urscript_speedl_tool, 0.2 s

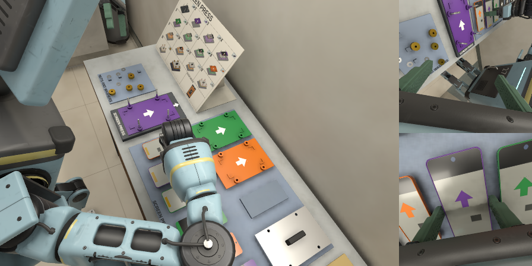R 0 763 361, 0 100 0, 47 0 -88, 78. L -226 561 777, 16 66 -73, -13 -72 -68, 110. Base. Camera 1631, 9 83 55, 99 -10 0

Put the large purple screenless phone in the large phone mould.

speedl(in_tool([0.000, 0.000, 0.000, 0.00, 0.00, 0.00]), a=5) # right
rq_move(86) # right
speedl(in_tool([0.000, 0.000, 0.000, 0.00, 0.00, 0.00]), a=5) # left
rq_move(0) # left
set_base([0.000, 0.000, 0.00])
